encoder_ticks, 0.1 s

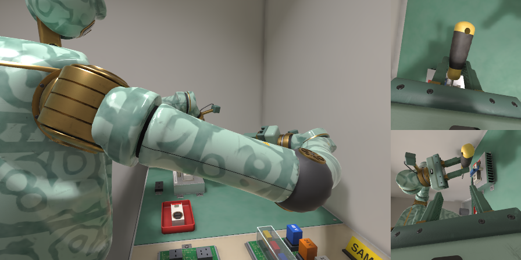R joints 70 41 -61 69 -60 93 -52, 548 -141 194, -17 97 -16, 45 -7 -89, 55. L joints 89 16 -82 99 84 -107 -105, 559 6 150, 52 -6 -85, -56 -78 -28, 30. Torso joints 281. Base. Camera -21 -577 388, 64 74 -19, 75 -66 -3
2843,2517,1351,2833,1363,3103,1458,55,3055,2229,1115,3180,3000,835,857,30,281,0,0,2048

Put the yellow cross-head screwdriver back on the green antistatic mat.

2842,2517,1351,2836,1363,3101,1460,55,3055,2206,1101,3102,3019,799,1052,20,281,0,0,2048
